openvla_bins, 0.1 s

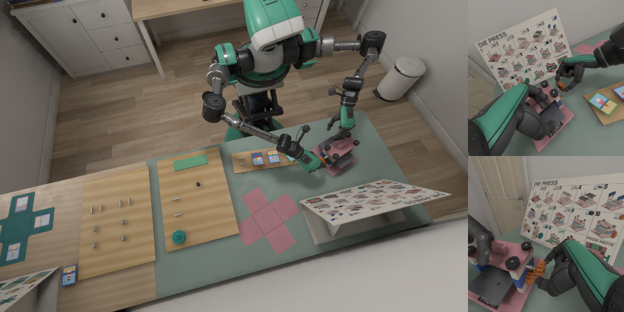R 395 26 1018, 63 9 77, 52 68 -51, 18, tips 15 23 124, 15 67 125, 7 45 63, -10 42 56, -22 42 51. L 443 -106 1013, -26 48 84, -24 -87 43, 33, tips 15 -23 124, 24 -71 125, 7 -71 125, -10 -40 66, -21 -39 60. Base. Camera 1021, -4 -43 -90

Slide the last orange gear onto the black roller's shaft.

128 128 128 130 127 129 7 128 128 128 128 128 128 128 128 128 128 128 128 128 128 128 128 128 128 128 128 128 87 128 128 128 128 128 128 128 128 128 128 128 128 128 128 128 128 128 128
